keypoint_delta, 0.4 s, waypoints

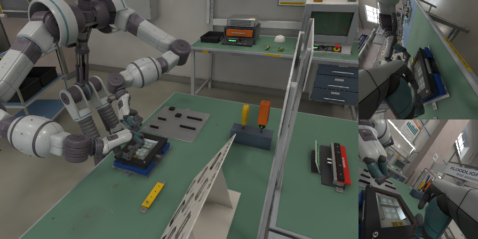R -192 652 841, 51 82 26, 73 -57 38, 5, tips 24 40 133, 26 76 135, 9 54 93. L -206 660 1040, 68 73 -7, 9 1 100, 5, tips 24 -40 133, 27 -76 135, 9 -55 93. Base. Camera 1550, -2 51 86, 100 3 0

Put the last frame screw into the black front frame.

R542486395470520463487523449t500500500i500500500m500500500 L587472524473520466482508478t500500500i500500500m500500500 B500500500
